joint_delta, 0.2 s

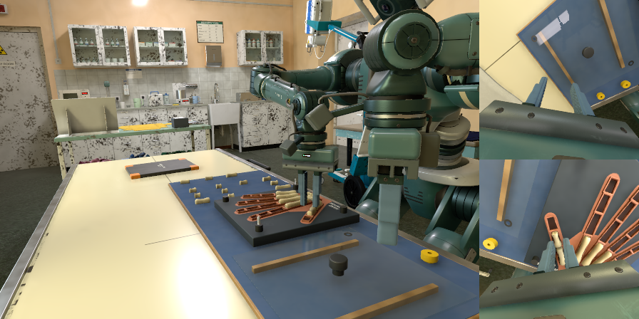R joints 90 -1 -102 86 91 -78 -133, 399 86 792, 0 0 -100, 63 -78 0, 17. L joints 94 63 -93 89 -88 90 -21, 488 384 868, 0 0 -100, -72 -69 0, 46. Torso joints 291. Base. Camera 783 657 1034, -35 -91 -21, -93 37 -4

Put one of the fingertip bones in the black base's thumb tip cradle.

R519566510584502490572508
